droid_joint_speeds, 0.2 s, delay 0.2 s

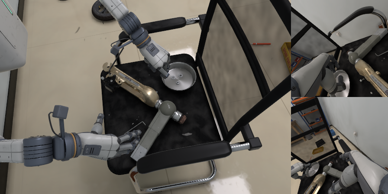R joints -23 25 47 124 67 -71 40, 361 -337 709, 40 67 -63, 79 -60 -13, 96, tips 15 -12 123, 21 106 124, 4 106 125, -13 107 122, -28 104 102. L joints 71 7 -104 61 64 -23 13, 530 -97 571, 16 -5 -99, -55 82 -13, 15, tips 17 -26 106, 18 -68 107, 6 -44 74, -10 -40 67, -21 -39 60. Torso joints 350. Camera 426 -604 1312, 4 49 -87, 98 -20 -7

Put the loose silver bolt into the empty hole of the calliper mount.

[0.04, 0.15, 0.10, 0.09, 0.08, -0.13, 0.20, 0.00, 0.000, 0.000, 0.000, 0.000, 0.000, 0.000, 0.000, 0.000, 0.000, 0.000, 0.000, 0.000, 0.000, 0.000, 0.000, 0.01, -0.01, -0.03, -0.01, 0.01, 0.02, 0.01, 0.84, 0.000, 0.000, 0.000, 0.000, 0.000, 0.000, 0.000, 0.000, 0.000, 0.000, 0.000, 0.000, 0.000, 0.000, 0.000, -0.072]
